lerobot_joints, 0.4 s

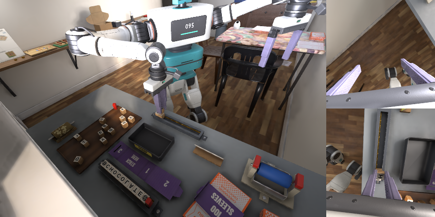R joints 109 63 -110 121 -84 84 28, 384 -274 77, -1 -1 -100, 47 -88 0, 23. L joints 119 42 -102 90 -69 98 -133, 482 230 227, 0 0 -100, 0 -100 0, 128. Torso joints 281. Camera 873 -435 526, -71 25 -66, 39 92 -8
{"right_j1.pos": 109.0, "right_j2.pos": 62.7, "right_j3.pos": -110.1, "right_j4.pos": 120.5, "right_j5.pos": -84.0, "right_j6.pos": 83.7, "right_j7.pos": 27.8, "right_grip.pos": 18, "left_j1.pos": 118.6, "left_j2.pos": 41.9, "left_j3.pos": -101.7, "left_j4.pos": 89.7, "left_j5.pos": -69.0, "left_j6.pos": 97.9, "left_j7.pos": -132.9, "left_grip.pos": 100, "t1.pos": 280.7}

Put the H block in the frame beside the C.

{"right_j1.pos": 106.9, "right_j2.pos": 59.7, "right_j3.pos": -109.4, "right_j4.pos": 118.9, "right_j5.pos": -84.7, "right_j6.pos": 81.8, "right_j7.pos": 26.3, "right_grip.pos": 12, "left_j1.pos": 118.5, "left_j2.pos": 41.9, "left_j3.pos": -101.7, "left_j4.pos": 89.7, "left_j5.pos": -69.0, "left_j6.pos": 97.9, "left_j7.pos": -132.9, "left_grip.pos": 100, "t1.pos": 281.1}
